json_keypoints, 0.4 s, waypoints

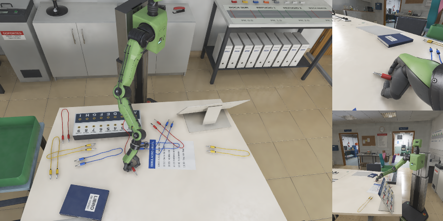R 397 -670 -1, 44 -17 -88, -39 -92 -1, 13, tips 17 27 106, 17 67 108, 6 44 74, -10 40 66. Base. Camera 809 -1157 1358, -28 57 -77, 84 53 8
{"arm": {"points": [344.7, -648.8, 104.5, 403.5, -654.3, -1.2, 390.4, -684.8, -1.7], "thumb": [17.3, 27.1, 106.4], "index": [17.2, 67.1, 107.9], "middle": [6.2, 43.5, 74.1], "ring": [-10.3, 40.5, 65.6]}, "base": [0.0, 0.0, 0.000]}

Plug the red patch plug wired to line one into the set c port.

{"arm": {"points": [344.5, -649.3, 99.3, 403.5, -654.2, -6.4, 390.4, -685.0, -7.0], "thumb": [16.5, 27.2, 106.3], "index": [17.4, 67.8, 107.7], "middle": [6.2, 43.6, 74.2], "ring": [-10.3, 40.4, 65.7]}}
